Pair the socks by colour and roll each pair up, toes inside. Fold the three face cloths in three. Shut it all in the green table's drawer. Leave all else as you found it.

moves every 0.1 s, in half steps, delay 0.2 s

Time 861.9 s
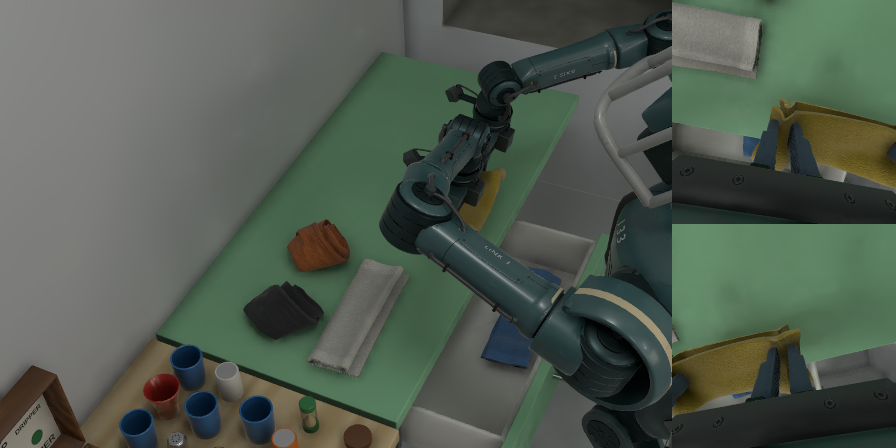C543 R540822626485598508550501587012e622762636 L523822593485598509547500588015e506748521

R532506469e523494503 L530506468
R533508468 L532510467
R532510467 L532510467e500488494
R530514468 L530512468
R532514469 L530514468
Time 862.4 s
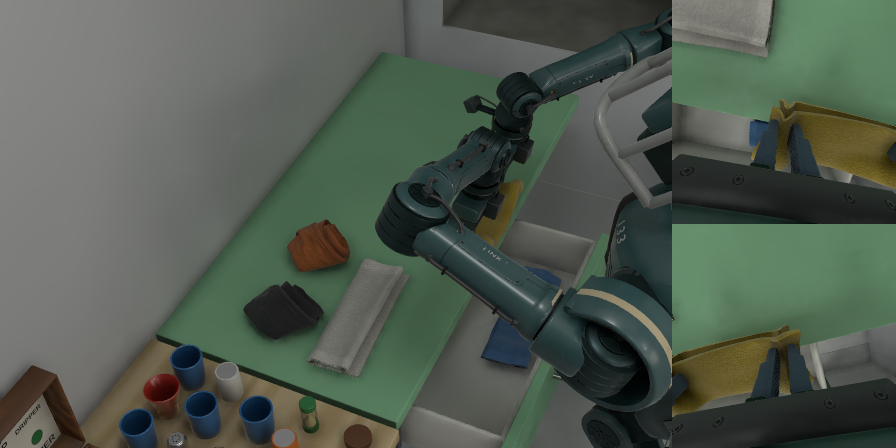C543 R548823618484598508550501587012e628761637 L530824585485598509547499588015e505746518

R530518471 L529518469
R530522471 L530522471
R529530472 L530530471
R529536472 L530536471
R526540475 L526540475e508510514
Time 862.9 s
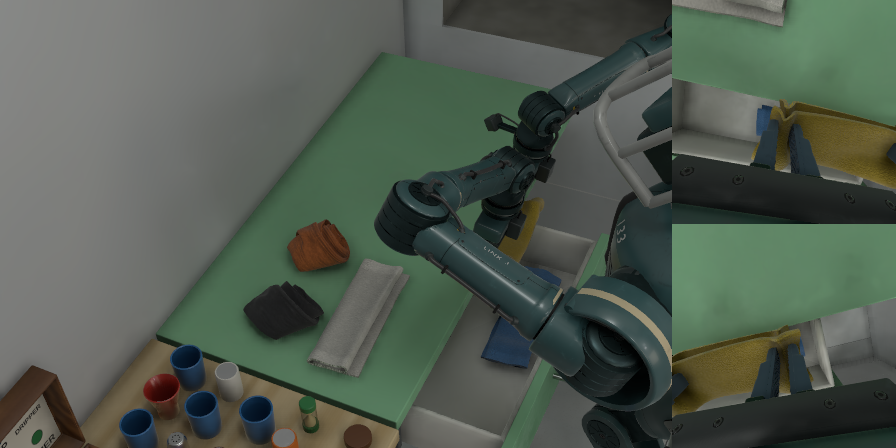C543 R556828610485598508550501587012e632763638 L539828577485598509547499588016e505745518

R522542482 L523542481
R514544489 L514542486
R507544493 L509542492
R504548496 L503546497
R503548500e494516500 L501548499
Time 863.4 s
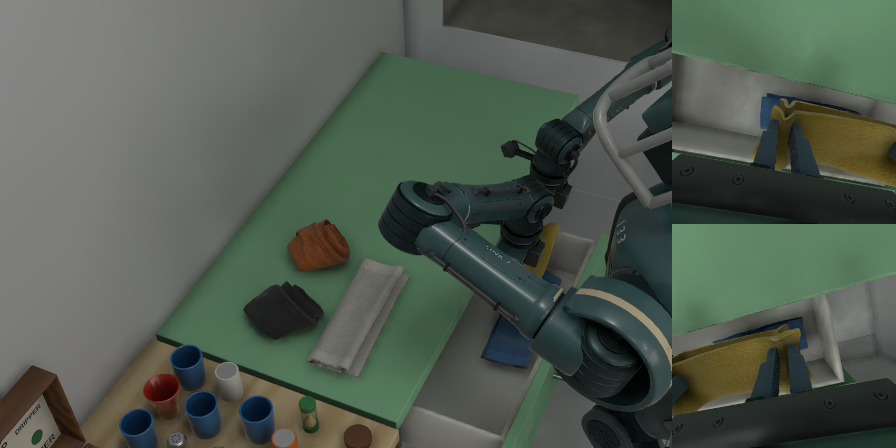C543 R563839604485599508550501587012e634768638 L545839571485598509547499588016e506749521

R503548500 L501550499
R501550499 L501550499
R500550500 L501550499e505530514
R501550501 L500548500e508528514
R501548501 L499548501e505532511
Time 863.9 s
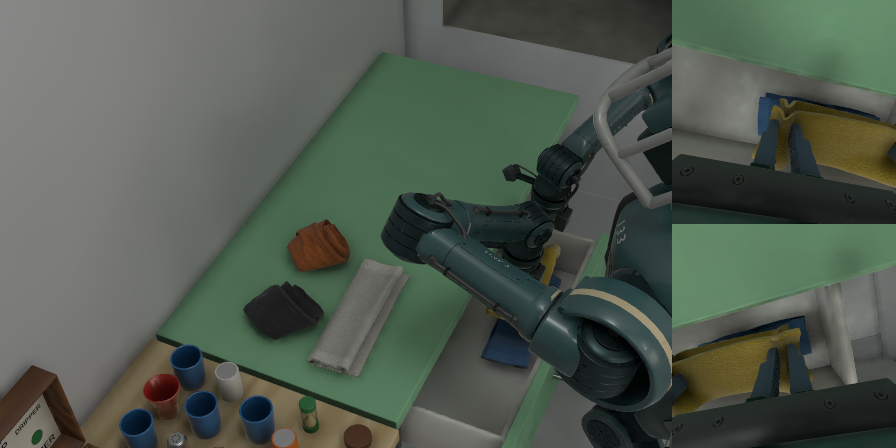C543 R563853603485599508550501587012e631774638 L546853570485598509547500588016e507757525

R500546500 L500546500e508530511
R499538501 L500538500
R501534501 L500532500
R503524500 L501526499
R503522497 L503522497
